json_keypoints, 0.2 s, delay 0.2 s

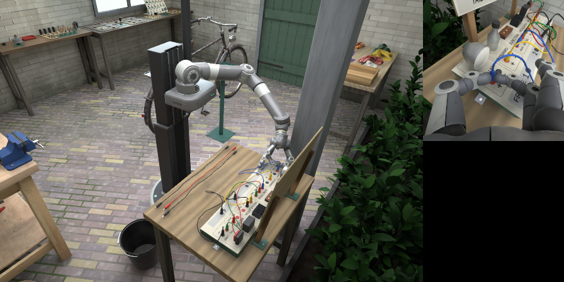R 680 -45 66, 32 -79 -53, -90 -43 11, 4, tips 0 -16 159, 30 95 176, 0 11 161, -30 95 176. Base. Camera 973 -1177 1039, -43 68 -59, 84 54 1
{"arm": {"points": [642.1, 49.4, 128.7, 690.8, -40.2, 64.3, 669.0, -50.6, 67.0], "thumb": [0.0, -16.4, 158.6], "index": [30.3, 94.9, 176.3], "middle": [0.0, 11.2, 160.5], "ring": [-30.3, 94.7, 176.4]}, "base": [0.0, 0.0, 0.000]}

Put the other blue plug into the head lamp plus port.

{"arm": {"points": [638.1, 50.5, 126.6, 682.5, -41.2, 62.4, 664.6, -49.7, 65.2], "thumb": [0.0, -1.4, 149.6], "index": [30.3, 93.9, 176.3], "middle": [0.0, -13.0, 144.7], "ring": [-30.3, 94.0, 176.4]}, "base": [0.2, 0.0, 0.000]}
